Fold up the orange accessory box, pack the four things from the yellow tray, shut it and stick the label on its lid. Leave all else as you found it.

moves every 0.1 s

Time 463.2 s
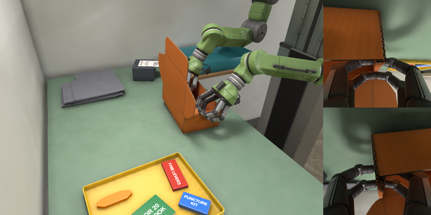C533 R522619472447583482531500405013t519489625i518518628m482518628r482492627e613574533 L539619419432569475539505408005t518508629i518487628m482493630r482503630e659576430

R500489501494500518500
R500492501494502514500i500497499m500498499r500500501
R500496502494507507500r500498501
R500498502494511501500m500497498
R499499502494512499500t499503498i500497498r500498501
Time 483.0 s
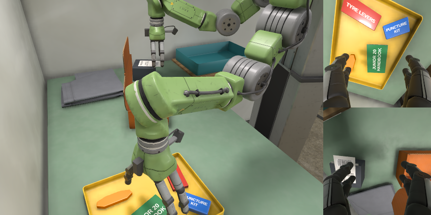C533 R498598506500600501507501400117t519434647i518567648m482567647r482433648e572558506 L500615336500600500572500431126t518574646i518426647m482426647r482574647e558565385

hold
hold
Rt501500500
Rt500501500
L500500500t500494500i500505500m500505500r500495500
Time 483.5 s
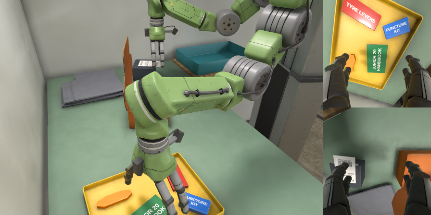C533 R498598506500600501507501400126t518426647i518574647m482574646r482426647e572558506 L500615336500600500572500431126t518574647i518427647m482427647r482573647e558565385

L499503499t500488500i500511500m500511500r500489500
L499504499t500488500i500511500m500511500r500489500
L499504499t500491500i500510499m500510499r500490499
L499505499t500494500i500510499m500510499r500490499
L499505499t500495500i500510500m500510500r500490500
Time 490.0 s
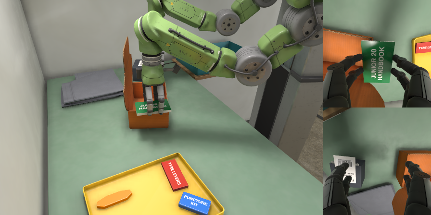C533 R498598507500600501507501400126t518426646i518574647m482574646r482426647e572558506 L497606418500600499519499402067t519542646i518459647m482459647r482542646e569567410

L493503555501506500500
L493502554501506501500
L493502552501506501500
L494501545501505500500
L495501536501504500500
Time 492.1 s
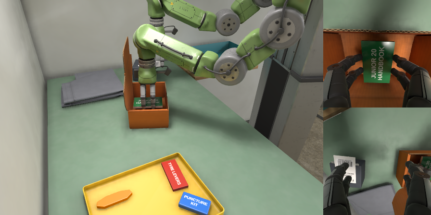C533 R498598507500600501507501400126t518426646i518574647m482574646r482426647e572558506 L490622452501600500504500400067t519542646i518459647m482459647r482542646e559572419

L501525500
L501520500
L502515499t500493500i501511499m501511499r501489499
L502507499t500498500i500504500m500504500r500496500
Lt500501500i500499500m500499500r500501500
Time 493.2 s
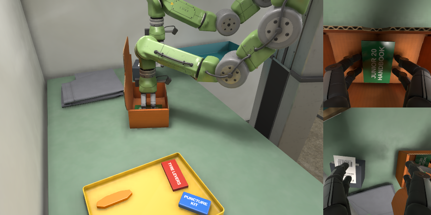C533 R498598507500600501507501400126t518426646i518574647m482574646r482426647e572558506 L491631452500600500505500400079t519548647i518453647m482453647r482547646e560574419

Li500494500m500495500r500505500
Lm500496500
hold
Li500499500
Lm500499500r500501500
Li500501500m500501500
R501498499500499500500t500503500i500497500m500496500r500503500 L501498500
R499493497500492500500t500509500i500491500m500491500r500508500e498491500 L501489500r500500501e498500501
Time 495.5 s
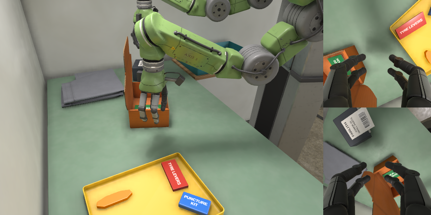C533 R486579496500600500589500454039t518471647i518526647m482525647r482475647e558543504 L499604400500600501469501405053t519535647i518466646m482465646r482535646e572565406

R483495488500481500500t500511497i500480494m500481494r500519494 L513506459499516500500i500499500
R482496489499481500500t500502500i500498500m500499500r500501500 L511506467499518500500
R482496489499481501500t500510498i500491497m500492497r500508497 L511506472499520500500
R482496489500481501500t500499501i500510502m500510502r500490502 L512506474499520500500
R482496489500481501500i500508502m500508502r500492502 L513507474499520500500
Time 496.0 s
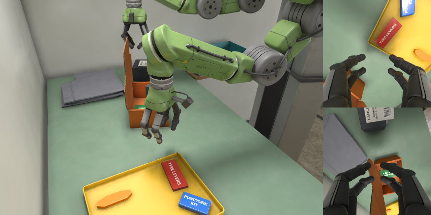C533 R476577490500600500599500487020t518480645i518515644m482516644r482485644e548540501 L505607382500600501440500420054t519535647i518465646m482465646r482535646e576564405

R483497489500482500500 L513508474499520500500
R490498493500488500500 L513508475499520500500
L513508475499519500500
L514508475500519500500
L514507475500520500500
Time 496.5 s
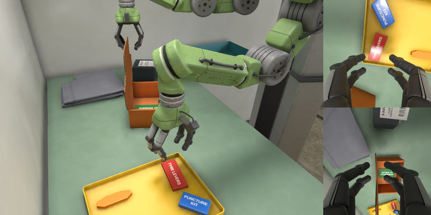C533 R471577487500600500600500505031t518476646i518524647m482524647r482476647e544538500 L511612369500600501416500446054t519535647i518465646m482465646r482535646e578564404

L514507475499520500500
L512507477499518500500
L508505485499512500500
hold
hold
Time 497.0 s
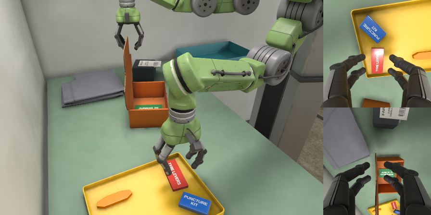C533 R471577487500600500600500505031t518476646i518524647m482524647r482476647e544538500 L516615360500600500405500469054t519535647i518465646m482465646r482535646e578564404

hold
hold
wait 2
R502499501 L501499501
hold
hold
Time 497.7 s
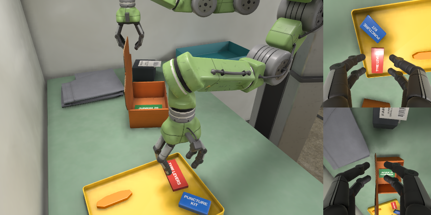C533 R472577487500600500600500504031t518476646i518524647m482524647r482476647e544538500 L516615360500600500405500469054t519535647i518465646m482465646r482535646e578564404

hold
L497510507
L494520513
L494525512
L497524508
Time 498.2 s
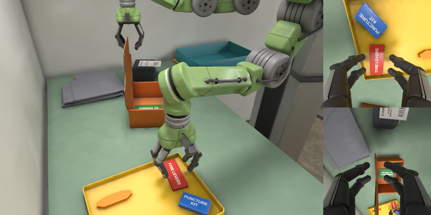C533 R472577487500600500600500504031t518476646i518524647m482524647r482476647e544538500 L514621363500600500405500469054t519535647i518465646m482465646r482535646e579566404

L499521504
R501499500 L501518502
L501515500
L501512500
L501507500
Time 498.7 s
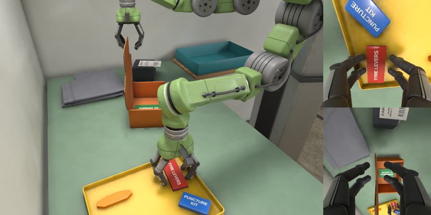C533 R472577487500600500600500504031t518476646i518524647m482524647r482476647e544538500 L513631364500600500405500469054t519535647i518465646m482466646r482535646e579569405

hold
hold
Lt500497500i500503500m500502500r500498500
Lt500495500i500505500m500504500r500495500
Lt500495500m500505500
Lt500495500i500505500r500495500
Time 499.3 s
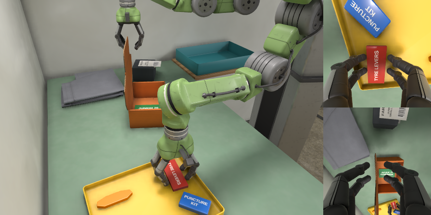C533 R472577487500600500600500504031t518476646i518524647m482524647r482476647e544538500 L513631364500600500405500469046t519530647i518468646m482469646r482532646e579569405

Lt500495500i500505500m500505500r500495500
Lt500495500
Lt499500500i500500501m500504500r500496500
Lt500498500i500502500m500501500r500499500
Lt500495499i500507499m500507499r500494499
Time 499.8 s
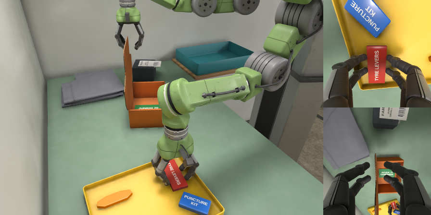C533 R472577487500600500600500504031t518476646i518524647m482524647r482476647e544538500 L513631364500600500405500469043t518528647i518469647m482470646r482529646e579569405

Lt500490497i500512497m500512497r500489497
Lt500490497i500515497m500515497r500487497
Lm500514497
Li500514497
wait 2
L501494500
L501487500
L501477500
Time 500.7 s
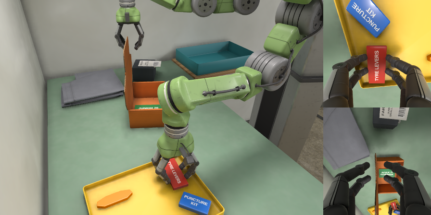C533 R472577487500600500600500504031t518476646i518524647m482524647r482476647e544538500 L513630364500600500405500469040t518526646i518471646m482472646r482527646e579568405

L501469501
L499460504
L497456508501499500500
L495464511501493500500
L494478514500486500500
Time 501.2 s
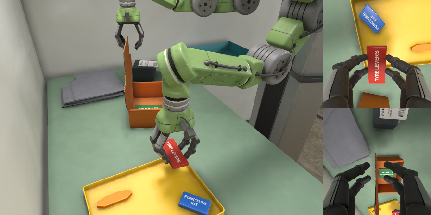C533 R472576487500600500600500504031t518476646i518524647m482524647r482476647e544538500 L512610367499600500406499465040t518526646i518471646m482472646r482527646e578563404

L493488516500482499500
L492492518500481499500
L491495520500481500500
L491496521500481501500
L491497522501481500500
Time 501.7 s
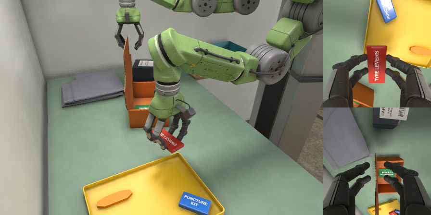C533 R472577487500600500600500504031t518476646i518524647m482524647r482476647e544538500 L507606376500600499423499436040t518526646i518471646m482472646r482527646e577563405

L491497522501481500500
L491498522501481500500
L491497522500481500500
L492498523500481500500
L492498524500481501500
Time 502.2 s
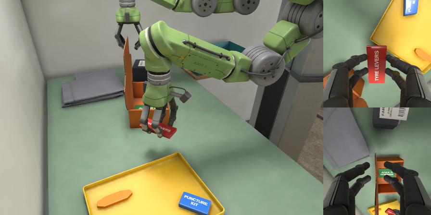C533 R472577487500600500600500504031t518476646i518524647m482524647r482476647e544538500 L502605388500600499450500413040t518526646i518471646m482472646r482527646e574565405

L492498528500482501500
L492498535501484500500e493499504
L491499544501487500500e492499505
L491501551501489500500e491501507
L492502554500489500500
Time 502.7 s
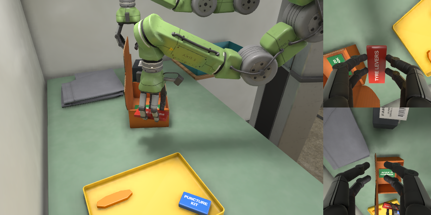C533 R472577487500600500600500504031t518476646i518524647m482524647r482476647e544538500 L497605408500600499475500403040t518526646i518471646m482472646r482527646e571566408

L493502555500490500500
L494502556501490501500
L495502555501490501500
L494501554501490500500
L494501552501490500500
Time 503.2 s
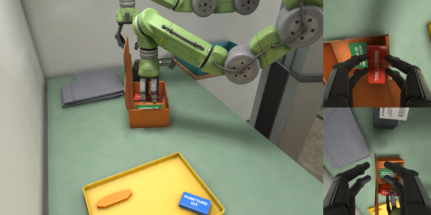C533 R472577487500600500600500504031t518476646i518524647m482524647r482476647e544538500 L493607436500600499493499400040t518526646i518471646m482472646r482527646e563568414

L495502546501491500500
L496501537501493501500
L498500521501496501500
hold
hold
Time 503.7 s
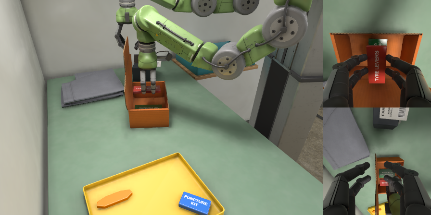C533 R472577487500600500600500505031t518476646i518524647m482524647r482476647e544538500 L491608452500600499504499400040t518526646i518471646m482472646r482527646e558568420

L501499498501500500500
L501502499
L501514501
L502528502500499500500
L502534502
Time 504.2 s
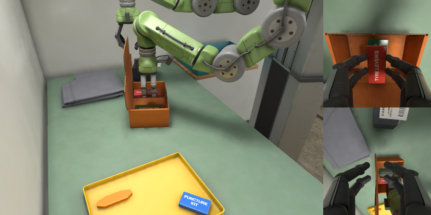C533 R472577487500600500600500504031t518476646i518524647m482524647r482476647e544538500 L491614453500600500505500400040t518526646i518471646m482472646r482527646e558570420

L501532501
L501527500
L502522499
L502517499
L501513500t500493498i500510498m500510498r500491498
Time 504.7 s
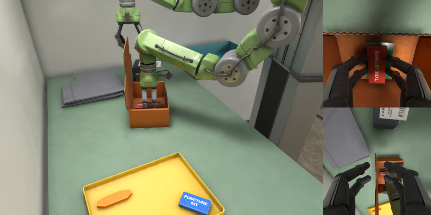C533 R472577487500600500600500504031t518476646i518524647m482524647r482476647e544538500 L492627453501600500505500400040t518526646i518471646m482472646r482527646e560573419

L500507500500499501500t500498499i500504499m500503499r500497499
Lt500501500i500499500m500499500r500501500
Lt500501500r500501500
Lt500501500i500498500m500498500r500501500
Lt500502500i500497500m500497500r500502500
Lt500507500i500493500m500494500r500506500
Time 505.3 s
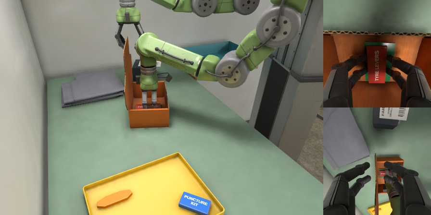C533 R472577487500600500600500505031t518476646i518524647m482524647r482476647e544538500 L491629453500600500506500400044t518529647i518469646m482470646r482530646e561574419

Li500493500m500492500r500507500
Lt500505500i500497500r500507500
Li500500501m500499500r500506500
Lr500505501
Li500501500
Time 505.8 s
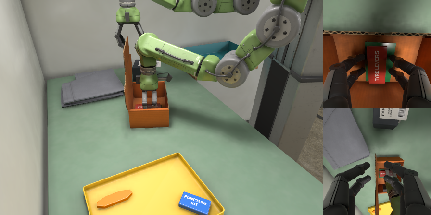C533 R472577487500600500600500504031t518476646i518524647m482524647r482476647e544538500 L491629453500600500506500400056t518536647i518464647m482464646r482538646e561574419

hold
Lr500501501
hold
L501498499
L501489499r500500501
L501477500r500499500
L501466500r500497499
L502460498t500499500i500501500m500502500r500497499
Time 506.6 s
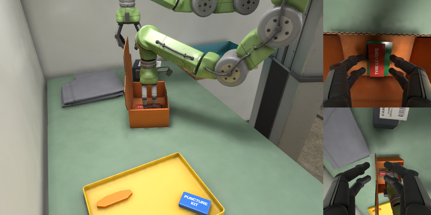C533 R472577487500600500600500504031t518476646i518524647m482524647r482476647e544538500 L492621453500600500506500400056t518536647i518464646m482464646r482537647e560572419

L503455491500501500500t500497500i500504500m500504500r500496499
L505456481t500493499i500510499m500510499r500491499
L507470464500502499500t500499500i500501500m500500501r500499500
L508486451500503499500t500502500i500497500
L509496443499504499500m500496501
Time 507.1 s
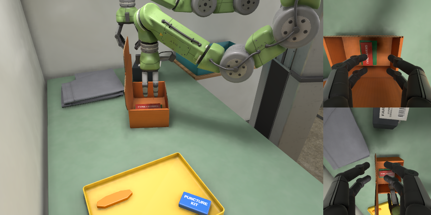C533 R472577487500600500600500504031t518476646i518524647m482524647r482476647e544538500 L494604439499600501503501400049t518533646i518468646m482467647r482533646e563568415

L509498442499504499500
L509499442499504500500
L509499443499503500500
L510500443499503500500
L510501443499504500500
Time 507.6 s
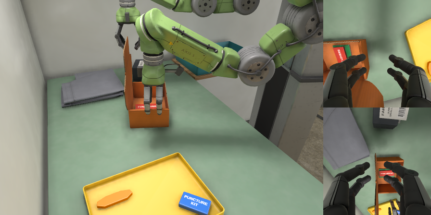C533 R472577487500600500600500504031t518476646i518524647m482524647r482476647e544538500 L498603410500600501497501400053t518534646i518466646m482466647r482534646e571566408

L511503442499504500500
L512504443499505500500
L514506444499506499500
L515508444498507500500
L517509445498508500500
